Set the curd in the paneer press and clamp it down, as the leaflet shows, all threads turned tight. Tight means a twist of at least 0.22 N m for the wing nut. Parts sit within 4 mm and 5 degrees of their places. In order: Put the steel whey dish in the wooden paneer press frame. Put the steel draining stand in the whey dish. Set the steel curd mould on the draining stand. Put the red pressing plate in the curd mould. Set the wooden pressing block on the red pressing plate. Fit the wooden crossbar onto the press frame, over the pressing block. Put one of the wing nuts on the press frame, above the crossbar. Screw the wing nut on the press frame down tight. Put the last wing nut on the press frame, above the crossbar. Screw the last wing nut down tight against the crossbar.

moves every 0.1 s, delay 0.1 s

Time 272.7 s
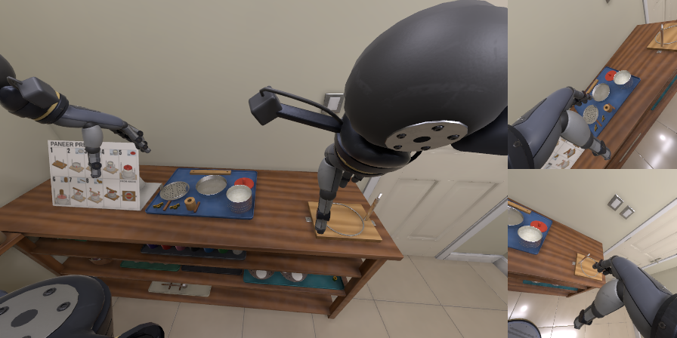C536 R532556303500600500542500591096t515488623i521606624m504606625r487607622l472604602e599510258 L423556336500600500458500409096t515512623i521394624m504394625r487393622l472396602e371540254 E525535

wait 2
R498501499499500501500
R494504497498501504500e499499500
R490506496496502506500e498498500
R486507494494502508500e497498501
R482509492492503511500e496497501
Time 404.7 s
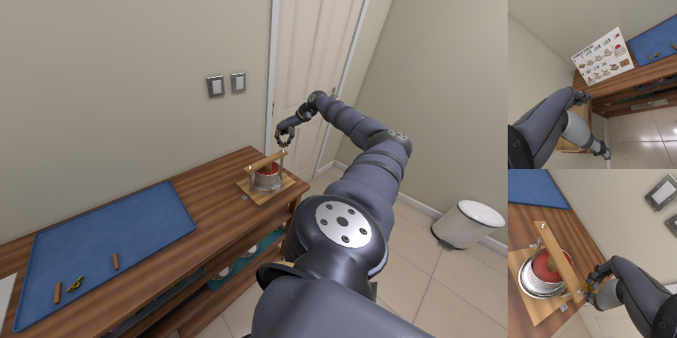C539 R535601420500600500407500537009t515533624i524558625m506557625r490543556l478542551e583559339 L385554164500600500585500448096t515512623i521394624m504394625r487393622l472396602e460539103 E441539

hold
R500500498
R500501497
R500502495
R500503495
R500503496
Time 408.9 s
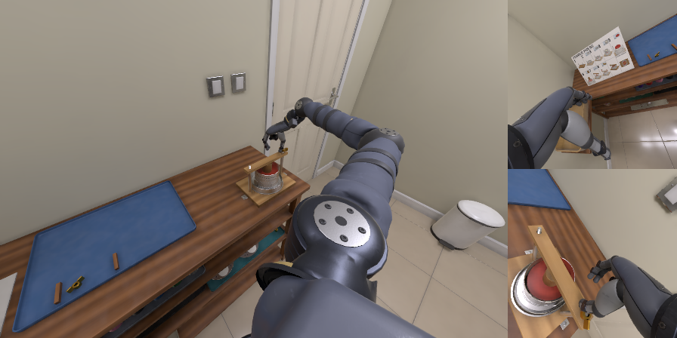C539 R524607420501600499407501538042t518517625i524574625m506574625r490540566l478539560e580559342 L385554164500600500585500448096t515512623i521394624m504394625r487393622l472396602e460539104 E441539

R512501513
R516501508t494502500
R518501502t494499500
R519501496t495496500
R515501490t497494500
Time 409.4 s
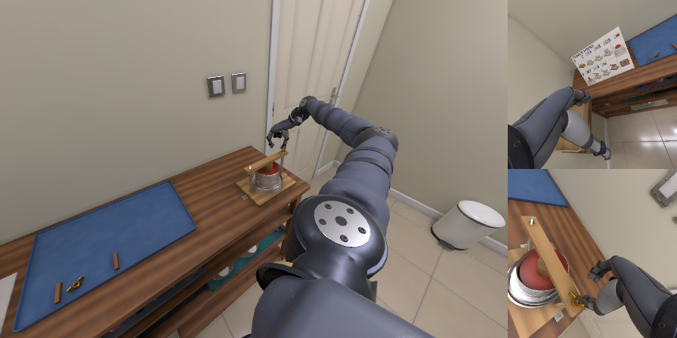C539 R530607424500600500407500538033t514526624i524574625m506574625r490540566l478539560e578559344 L385554164500600500585500448096t515512623i521394624m504394625r487393622l472396602e460539103 E441539

R510501485t499493501
R503500484t501493501
R496499484t502494501e510504489
R490499487t504496500
R485500492
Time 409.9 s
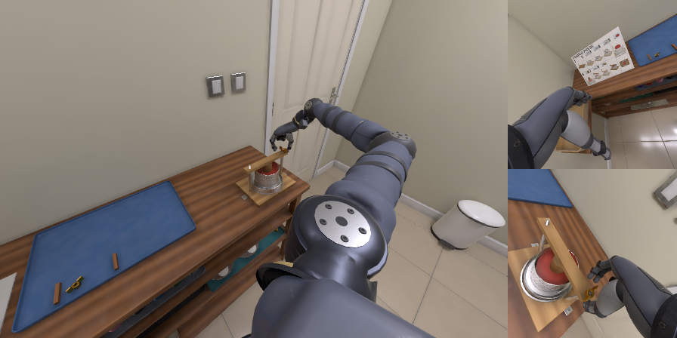C539 R532607417500600500407500537041t510518624i524574625m506574625r490540566l478539560e584559338 L385553164500600500585500448096t515512623i521394624m504394625r487393622l472396602e459539103 E441539

R483500498t506500500
R483500503t506502500
R486499509t506505500
R490499514t504507500
R496500516t502508500
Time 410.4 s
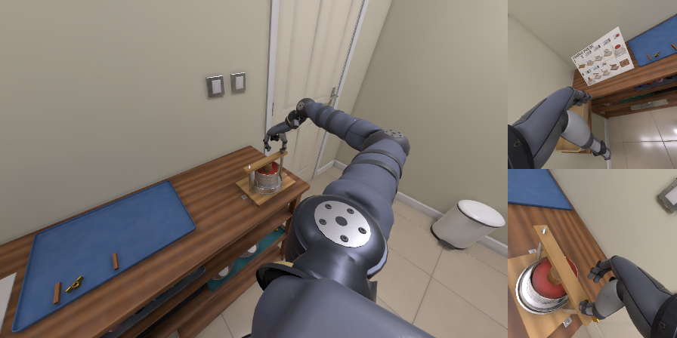C539 R525607418501600499407501538046t518513624i524574625m506574625r490540566l478539560e582559340 L385553164500600500585500448096t515512623i521394624m504394625r487393622l472396602e459539104 E441539

R502500517t498509500
R508501515t496507500
R514501512t494506499
R518501506t493502499
R519501499t492499500
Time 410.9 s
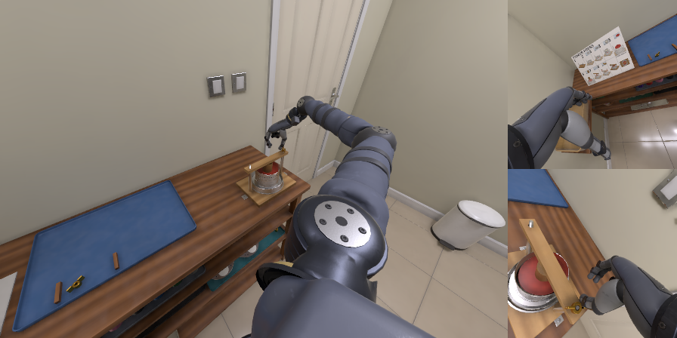C539 R528606424500600500407501538033t520526624i524574625m506574625r490540566l478539560e577559345 L385554164500600500585500448096t515512623i521394624m504394625r487393622l472396602e460539104 E441539

R517501493t493495500
R513501488t495493501
R507501485t498491501
R500500483t501492501
R493499485t503493501
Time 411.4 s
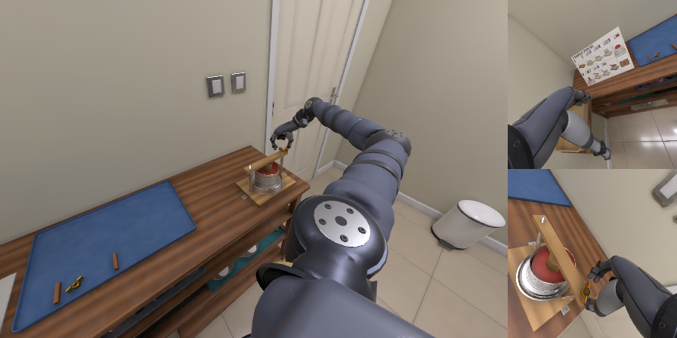C539 R533607419501600500407501538037t510522624i524574625m506574625r490540566l478539560e582559340 L385553164500600500585500448096t515512623i521394624m504394625r487393622l472396602e459539103 E441539

R487499489t504495500
R484500495t506498500
R483500501t507501500
R485500507t507504500
R488500512t505506500
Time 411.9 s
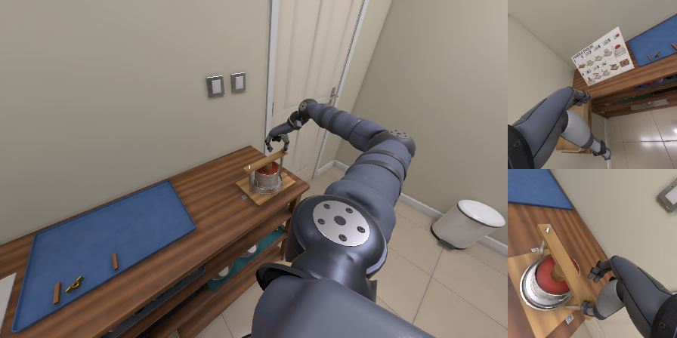C539 R526607416501600500407501537046t514513624i524574625m506574625r490540566l478539560e583558339 L385553164500600500585500448096t515512623i521394624m504394625r487393622l472396602e459539103 E441539

R492499515t503508500
R498499517t500509500
R506500517t497509500
R512501514t495507499
R516501509t493504499
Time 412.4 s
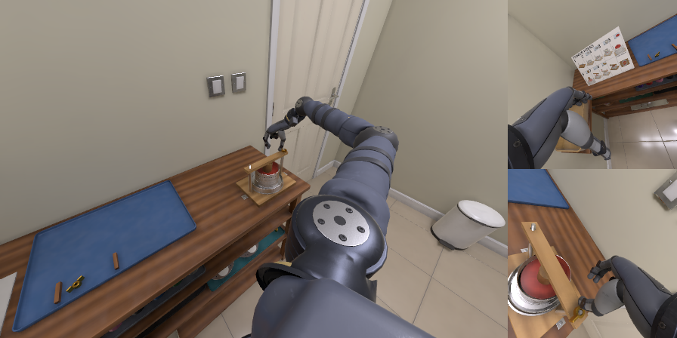C539 R526607423500600499407501538038t521521625i524574625m506574625r490540566l478539560e578558344 L385554164500600500585500448096t515512623i521394624m504394625r487393622l472396602e460539104 E441539

R518501503t493500499
R518501496t493497500
R515501490t495494501
R510500486t497492501
R503500483t500491501
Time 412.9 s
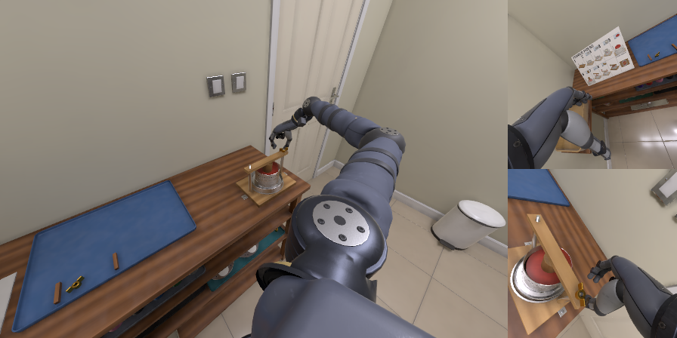C539 R533607421501600500407501538034t512525623i524574625m506574625r490540566l478539560e580558342 L385553164500600500585500448096t515512623i521394624m504394625r487393622l472396602e460539103 E441539

R496500484t502493501e511503490 Le500499500
R490500487t503494501
R486499492t505497501
R484500498t506499500
R484500504t506502500
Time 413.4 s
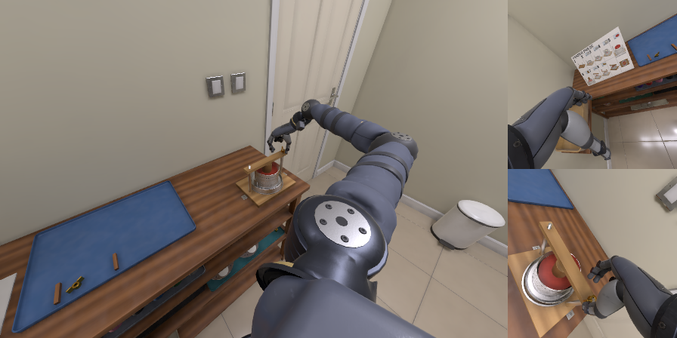C539 R529607415501600500407501537045t511514625i524574625m506574625r490540566l478539560e584559338 L385554164500600500585500448096t515512623i521394624m504394625r487393622l472396602e459539103 E441539

R486500510t506504500
R491499510t505507500
R495499506t502509500
Rt500510499
Rt498509499
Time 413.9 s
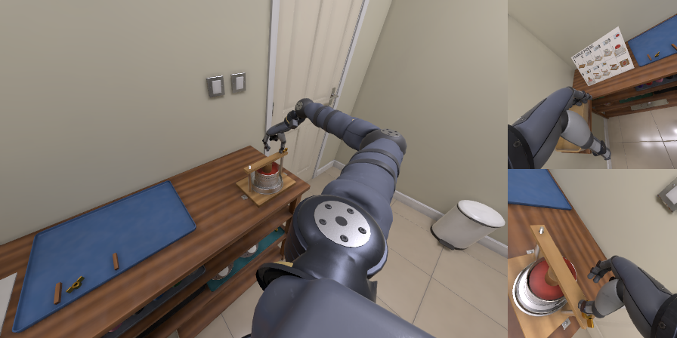C539 R524607418501600499407501538044t519515625i524574625m506574625r490540566l478539560e581559341 L385554164500600500585500448096t515512623i521394624m504394625r487393622l472396602e460539103 E441539

Rt497508499
hold
Rt496505499
R500500506
R500500512t496503499
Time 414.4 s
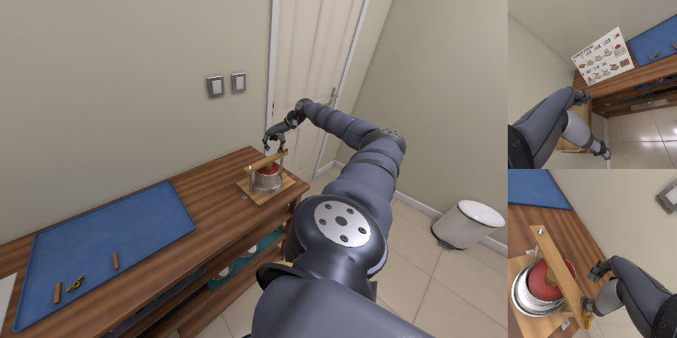C539 R524607419500600500407501538037t517522624i524574625m506574625r490540566l478539560e580559342 L385554164500600500585500448096t515512623i521394624m504394625r487393622l472396602e460539103 E441539

R504500515t496501500
R509501513
R514501508t496498500
R517501503t496497500
R518501497t497495500
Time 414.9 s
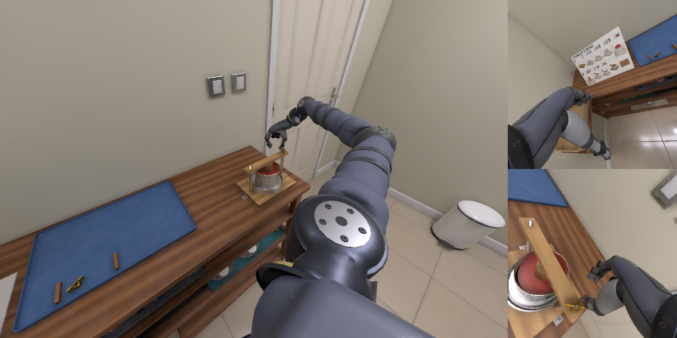C539 R528607425500600500407500538034t515525624i524574625m506574625r490540566l478539560e577559344 L385554164500600500585500448096t515512623i521394624m504394625r487393622l472396602e460539103 E441539

R515501490t498494500
R510501486t499493501
R505500484t500493501
R498500483t502494501
R491500484
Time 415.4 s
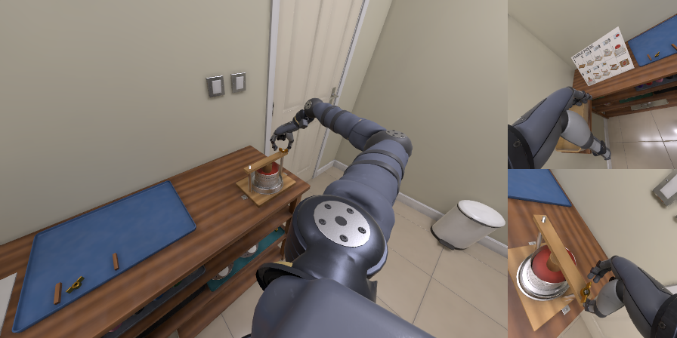C539 R533607419501600500407501538040t511519624i524574625m506574625r490540566l478539560e583559339 L385554164500600500585500448096t515512623i521394624m504394625r487393622l472396602e459539103 E441539

R485499489t504498500
R482499493t505500500
R482500501t506502500
R484500509t505504500
R489500514t504508500
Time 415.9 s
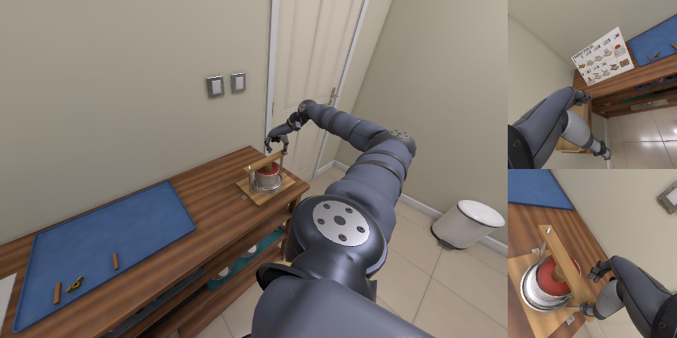C539 R526607416501600500407501538049t515510625i524574625m506574625r490540566l478539560e583558339 L385554164500600500585500448096t515512623i521394624m504394625r487393622l472396602e459539104 E441539

R493500515t502513500
R496500515t499518499
R496500514t496521499
R495500512t491525498 L499500502
R496500511t488528498
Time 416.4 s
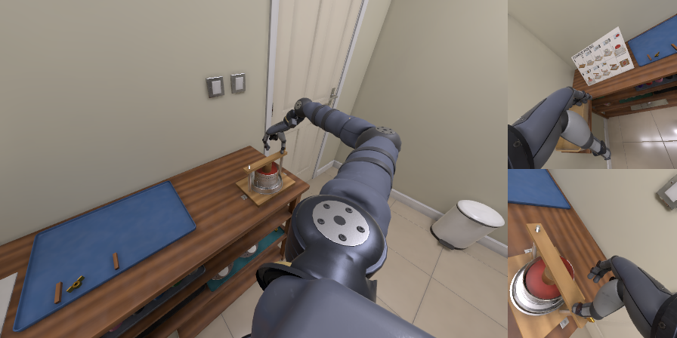C539 R524607421501600499408501538051t527508625i524574625m506574625r490540566l478539560e578558344 L385554165500600500585500448096t515512623i521394624m504394625r487393622l472396602e459539104 E441539

R498500509t488525497 L499500503
R498500508t486526496
R497501509t485526496
Rt483527495
Rt482528494
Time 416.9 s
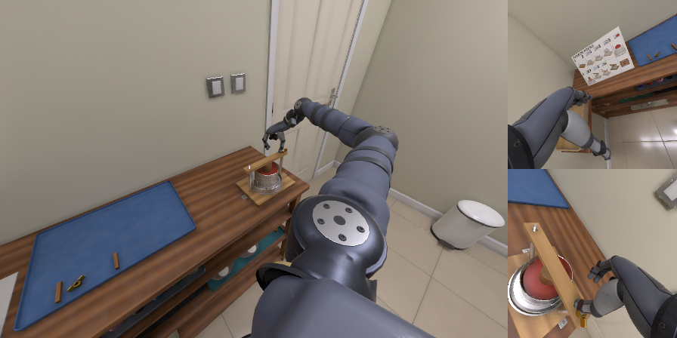C539 R524607423501600499408501539046t527513625i524574625m506574625r490540566l478539560e577558345 L385554165500600500585500448096t515512623i521394624m504394625r487393622l472396602e459539105 E441539

Rt481529494
Rt480530493
R496500510t480530492
Rt482530492
Rt481530492
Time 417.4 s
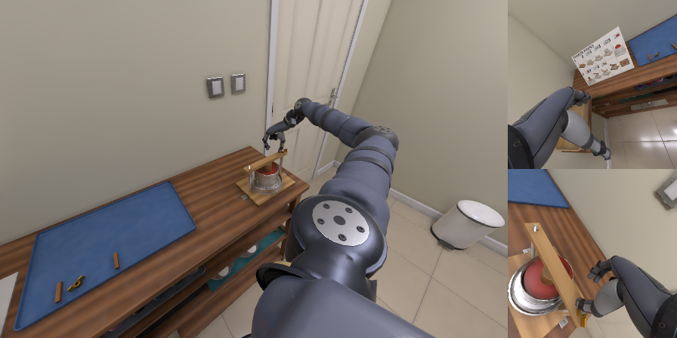C539 R524607422501600499408501539043t525516625i524574625m506574625r490540566l478539560e577558345 L385554165500600500585500448096t515512623i521394624m504394625r487393622l472396602e459539105 E441539

hold
R496500511t481530492
R496500512t480530491
Rt480530491
R495500512t480530491
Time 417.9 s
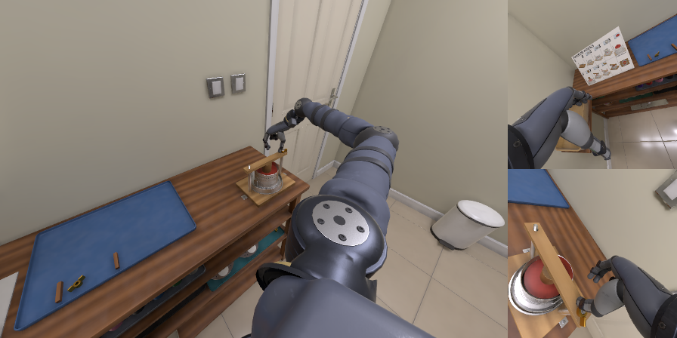C539 R524607423501600499408501539042t525517625i524574625m506574625r490540566l478539560e577558346 L385554165500600500585500448096t515512623i521394624m504394625r487393622l472396602e459539105 E441539

Rt479531491
hold
Rt479531490
Rt479531490
R495500510t479531490
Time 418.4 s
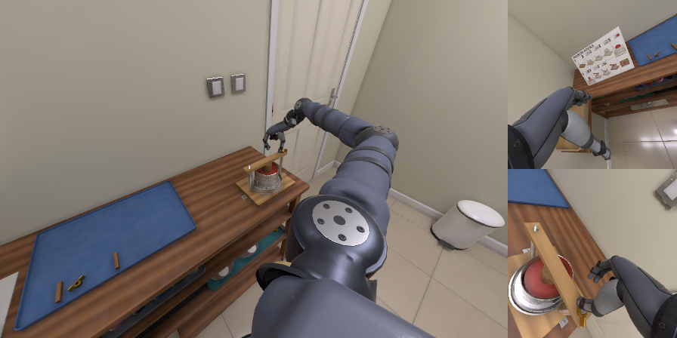C539 R524607423501600499408501539041t524518625i524574625m506574625r490540566l478539560e577558346 L385554165500600501585500448096t515512623i521394624m504394625r487393622l472396602e459539105 E441539

R494500500
R494499490
R494494492t484529489
R494489497t489516492
R487487490t504483506e503502499
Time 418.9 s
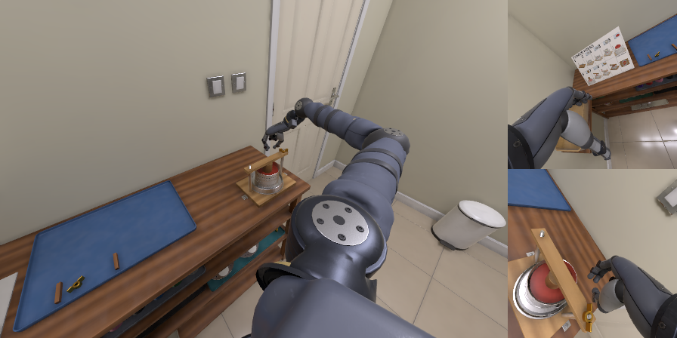C539 R523606417500600500408500538012t503547615i524574625m506574625r490540566l478539560e582558340 L385554164500600500585500448096t515512623i521394624m504394625r487393622l472396602e460539103 E441539

R480486481t508474509e505502497 L500500499
R472488474t509476508e505500496
R464492470500499500500t508487503e503500498
R460494469
R459494468
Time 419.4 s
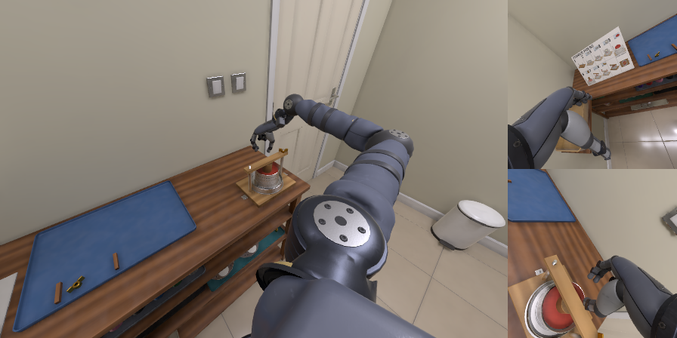C539 R508600405501600500407501537038t513521624i524574625m506574625r490540566l478539560e583558339 L385554165500600500585500448096t515512623i521394624m504394625r487393622l472396602e459539103 E441539

R458495467
R458496467500499501500
R459499467 L500500499
R460502468
R460505468500499500500
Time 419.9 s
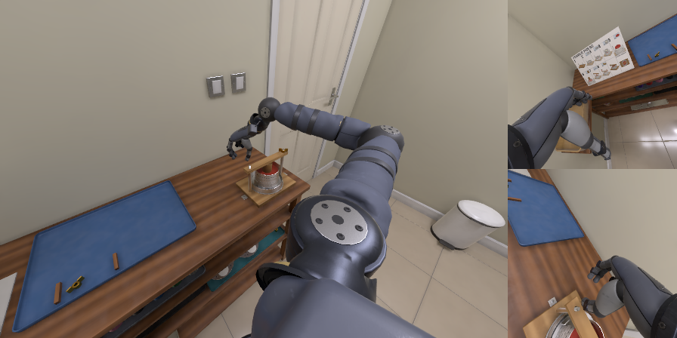C539 R485598387500600500407500536039t515520624i524574625m506574625r490540566l478539560e579557343 L385554164500600500585500448096t515512623i521394624m504394625r487393622l472396602e459539103 E441539

R460508468
R460510468
R460512468
R461513468499499501500
R461513469
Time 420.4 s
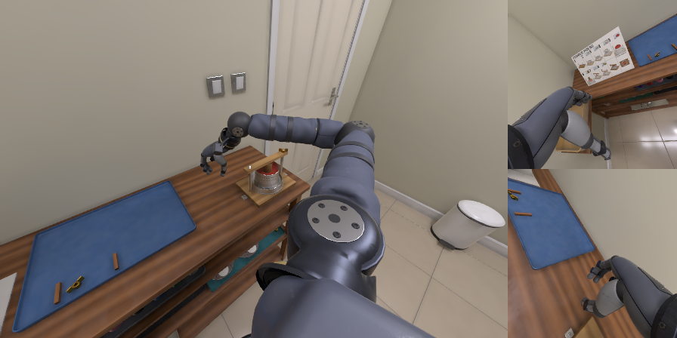C539 R463603369501600500406500535039t515520624i524574625m506574625r490540566l478539560e567558351 L385554164500600500585500448096t515512623i521394624m504394625r487393622l472396602e459539103 E441539

R461513469500499500500e463504517
R461513468e460503516
R461513468e457504513
R461513468500499500500e454505511
R461514469
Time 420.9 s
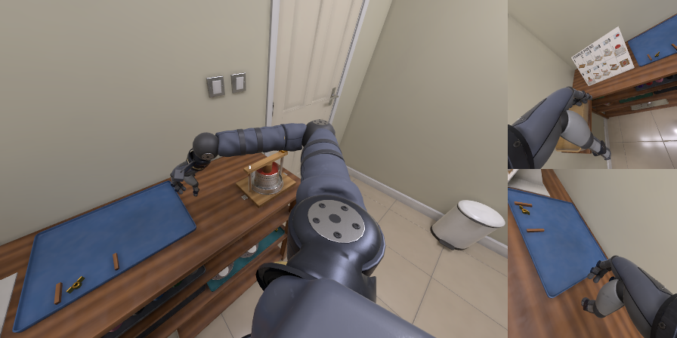C539 R442611352501600500406501534039t515520624i524574625m506574625r490540566l478539560e546561360 L385554164500600500585500448096t515512623i521394624m504394625r487393622l472396602e460539103 E441539

R461513469500499501500
R461513468
R461513468
R461513468e450508495
R461513469500499500500e450508491
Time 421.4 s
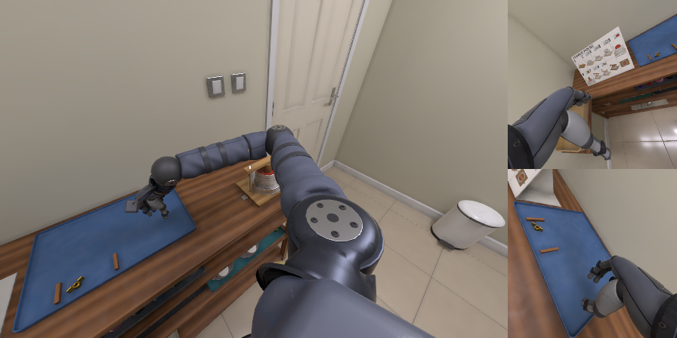C539 R420618334500600500405500533039t515520624i524574625m506574625r490540566l478539560e519565361 L385554164500600500585500448096t515512623i521394624m504394625r487393622l472396602e460539103 E441539

R461513469e452509488
R461514468e454511485
R461513468e455509482
R461513469500499501500e457509479
R461513469e459509476
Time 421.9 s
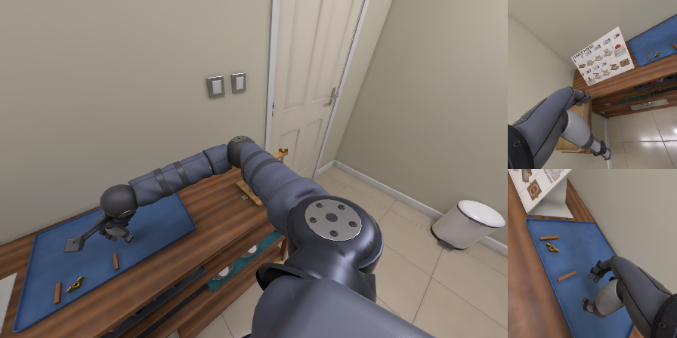C539 R398626317501600500405501532039t515520624i524574625m506574625r490540566l478539560e492570354 L385554164500600500585500448096t515512623i521394624m504394625r487393622l472396602e460539103 E441539

R462514468
R463513469
R465512472
R470510476
R476508480
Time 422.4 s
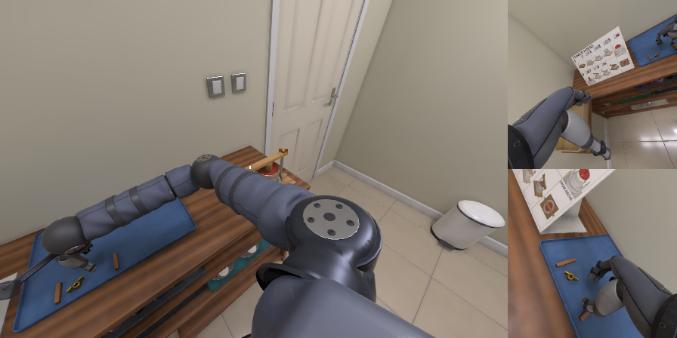C539 R378633301501600500405501531039t515520624i524574625m506574625r490540566l478539560e471576338 L385554164500600500585500448096t515512623i521394624m504394625r487393622l472396602e460539103 E441539

R483505486e485501483
R489503491e490498489
R494502495500499500500
R497501498
hold
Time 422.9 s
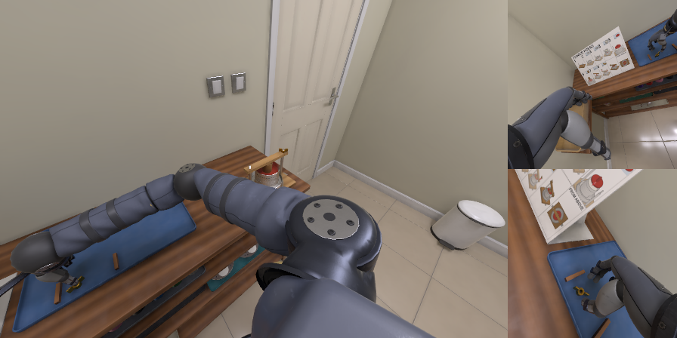C539 R370635295501600500405501530039t515520624i524574625m506574625r490540566l478539560e463576329 L385554164500600500585500448096t515512623i521394624m504394625r487393622l472396602e460539103 E441539

R500500500
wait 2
R500503501t500505500i500495500m500496500
R500507501500500501500
R500512501i500495500m500496500
R501515500t501503500i500498500l500500499
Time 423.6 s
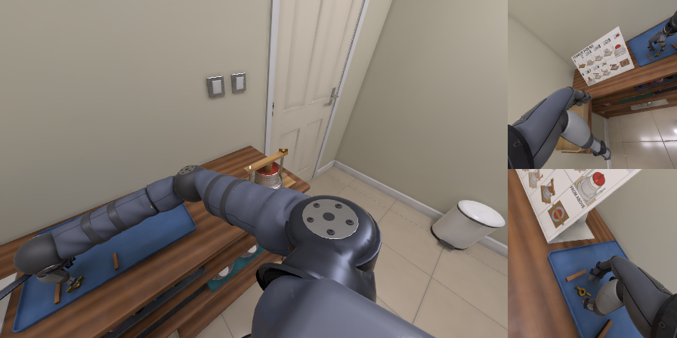C539 R370638295500600500405500530031t515524624i524570625m506570625r490540566l478539560e463578329 L385554164500600500585500448096t515512623i521394624m504394625r487393622l472396602e460539103 E441539

R501514500t501512498i499494499m500494499r500501498l501501498
R500512500t500502500i500498500m500499500r500501500l501500500
R500509500t501508498i500495499m500495499r500500498l500500499
R500507500t500494501i501503500m500502500r500499501l500500501
R500504500
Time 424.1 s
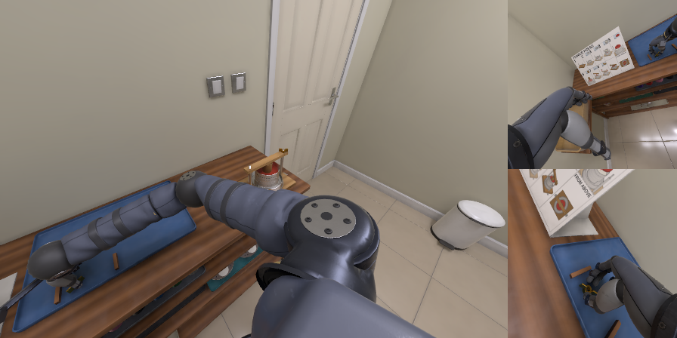C539 R370644295500600500405500530018t516532623i523564625m506566624r490540565l479539559e463581328 L385554164500600500585500448096t515512623i521394624m504394625r487393622l472396602e460539103 E441539

R500502500i500504501m500503501
hold
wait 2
Rt500505500i500494500m500495500
hold
Ri500494500m500495500
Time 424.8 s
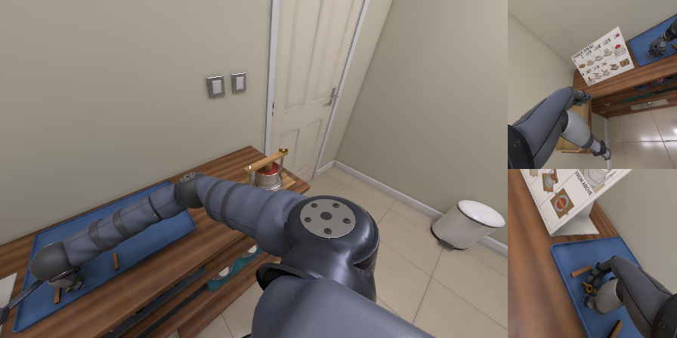C539 R370645295500600500405500530023t515528624i524566626m506566625r490540566l479539560e463582328 L385554164500600500585500448096t515512623i521394624m504394625r487393622l472396602e460539103 E441539

Rt500503500i500494500m500495500
Rt500503500i500494500m500495500
Rt500503500i500494500m500495500
Rt500499500i500498499m500495500
Rt500499500m500495500
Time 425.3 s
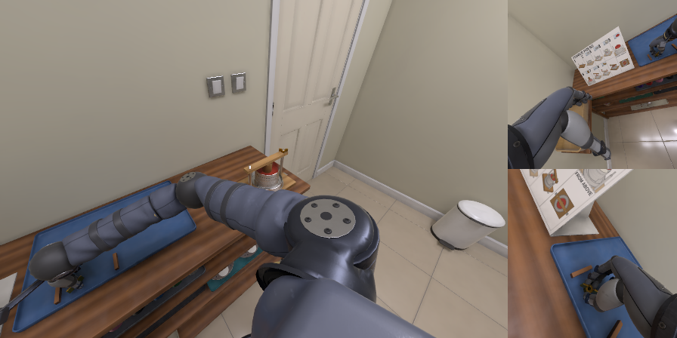C539 R370645295500600500405500530013t515531624i524558626m506559626r490540566l479539560e463582328 L385554164500600500585500448096t515512623i521394624m504394625r487393622l472396602e460539103 E441539

Rt500504499i499496499m500499499
Rt501511497i499494499m500499498r500501498l500500498
Rt501513497i499493499m500498498r500500497
Ri499494498m500496498l501500497
Rr500500497
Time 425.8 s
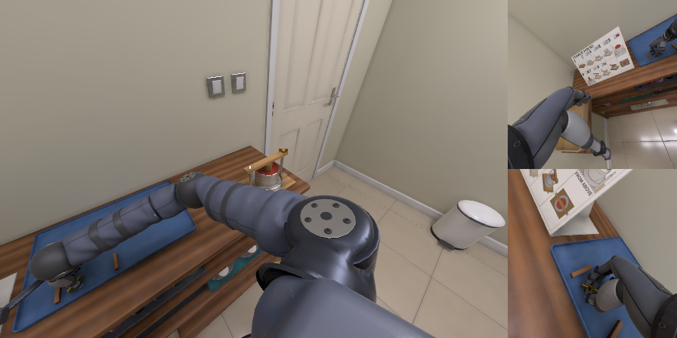C539 R370645295500600500405500530010t515532624i524557626m506558625r490540564l479539558e463582328 L385554164500600500585500448096t515512623i521394624m504394625r487393622l472396602e460539103 E441539

R500499500i498493497m500495498r500500497l501501498
R501496500r500500497l501500498
R501492500r500500497l500500498
R502486502t503511497l500500498
R505481504t503512497r500501497l500500498
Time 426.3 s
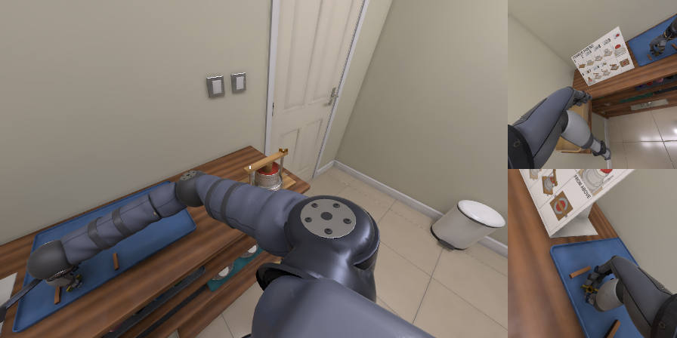C539 R370642295500600500405500530010t514532624i524556625m506558625r490540560l479540554e463581328 L385554164500600500585500448096t515512623i521394624m504394625r487393622l472396602e460539103 E441539

R513478509500501500500l500501498e509486516
R522478516l500501498
R530480523t503513496i499492498m500494498r499501499
R536483528t503514495i499492497l500501499
R540485531i498491497m499494497r499501499e538490533
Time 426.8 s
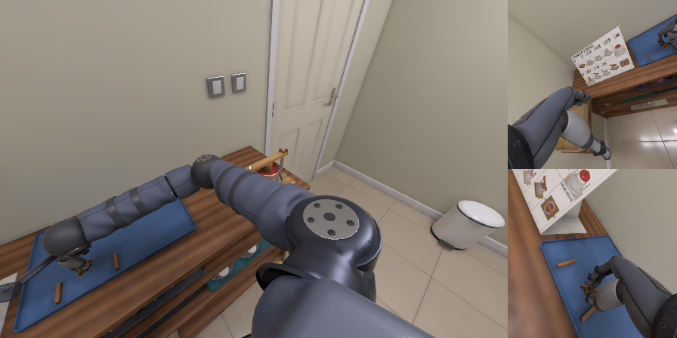C539 R381632303499600500405499531010t515533624i524556626m507558625r490541557l479541552e471576339 L385554164500600500585500448096t515512623i521394624m504394625r487393622l472396602e460539103 E441539

R542487531500501499500r500501499e541489531
R542487531t503513496r500502499e542490527
R542487531e544489524
R542488531
R542488531500501500500
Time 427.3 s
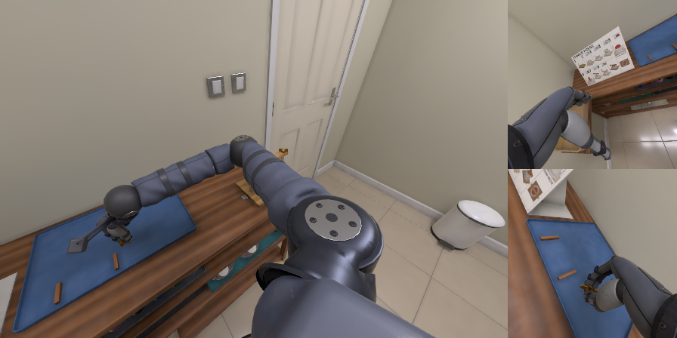C539 R404624320500600500405499532009t515533624i524557626m506557625r490543556l478542551e494570355 L385554164500600500585500448096t515512623i521394624m504394625r487393622l472396602e460539103 E441539

R542487531
R541487531500501499500
R541487531
R541487531500501499500e554487504
R542487531e553488499
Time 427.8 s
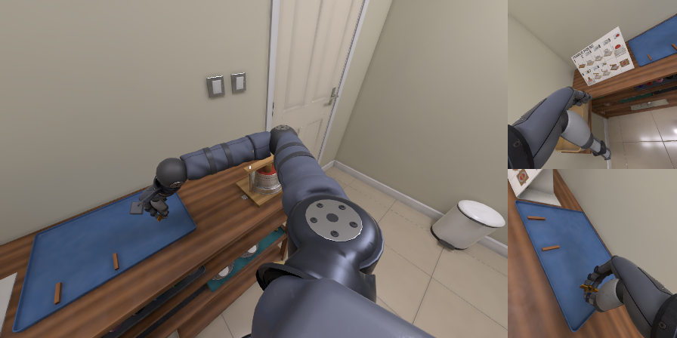C539 R427617337500600500406500534009t515533624i524557626m506557625r490543556l478542551e522565362 L385554164500600500585500448096t515512623i521394624m504394625r487393622l472396602e460539103 E441539

R542487531500501500500e553489495
R542488531
R541488531500501499500i498490496m500496498
R541487531500501499500
R541487531
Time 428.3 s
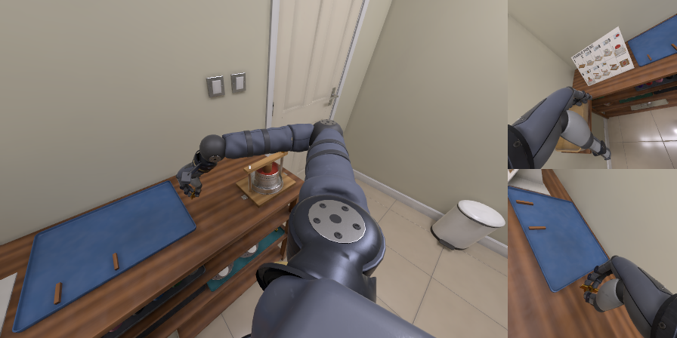C539 R450610354500600500406500535009t515533624i524556626m506557625r490543556l478542551e551560358 L385554164500600500585500448096t515512623i521394624m504394625r487393622l472396602e459539103 E441539

R542488531500501500500
R542487531
R541487531500501499500
R541487531
R540488530
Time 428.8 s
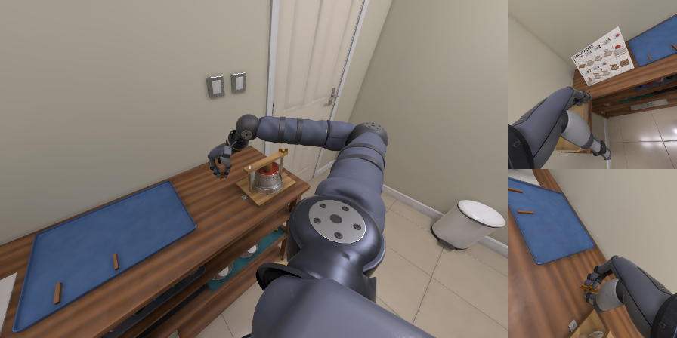C539 R473603371500600500407500537009t515533624i524556626m506557625r490543556l478542551e573557347 L385554164500600500585500448096t515512623i521394624m504394625r487393622l472396602e459539103 E441539

R538488529500501500500e521502484
R535490526
R531492522
R524497518
R518503514
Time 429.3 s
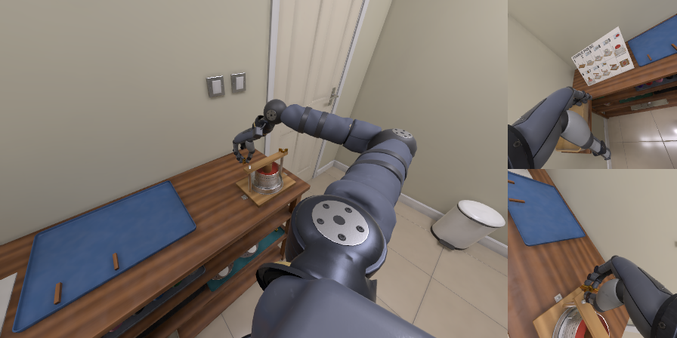C539 R493598385499600500407499538009t515533624i524556626m506557625r490543556l478542551e583557339 L385554164500600500585500448096t515512623i521394624m504394625r487393622l472396602e459539103 E441539

R511507509
R505507504
R501505500
R500503500
R500502500
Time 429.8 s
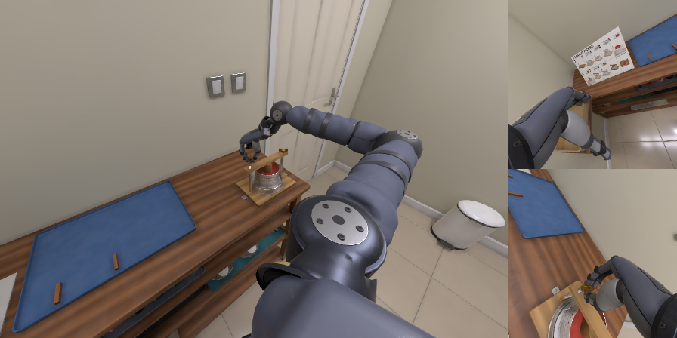C539 R497600388500600500407500538009t515533624i524556626m506557625r490543556l478542551e585557337 L385554164500600500585500448096t515512623i521394624m504394625r487393622l472396602e460539103 E441539

Ri497489496m500496499
hold
hold
R499501499
R498502497
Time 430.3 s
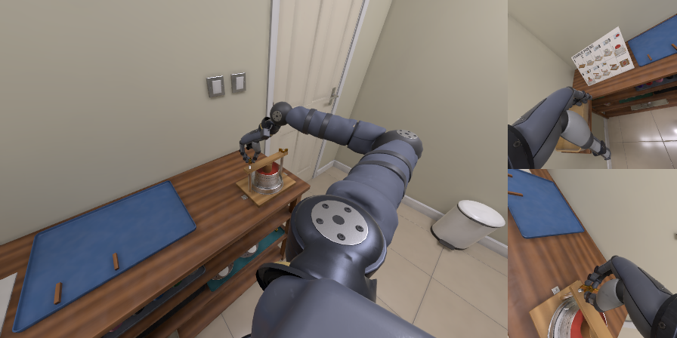C539 R497601389500600500407500538009t515533624i524556626m506557625r490543556l478542551e585557337 L385554164500600500585500448096t515512623i521394624m504394625r487393622l472396602e460539103 E441539

R498502495
R499502496
R499503498
R500504500
R500505500
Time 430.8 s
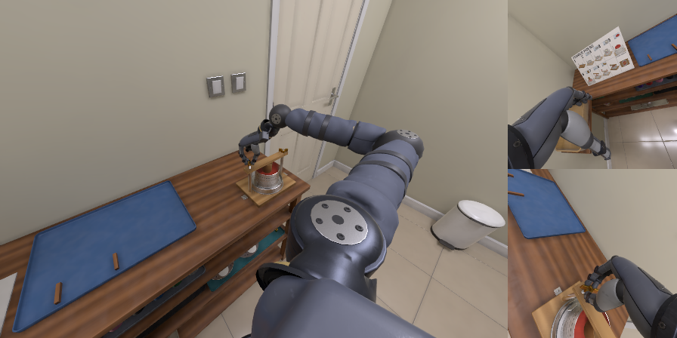C539 R496602387500600500407500538009t515533624i524556626m506557625r490543556l478542551e586557337 L385554164500600500585500448096t515512623i521394624m504394625r487393622l472396602e460539103 E441539

R500505500
R500505500
R500505500
R500504500
R500503500
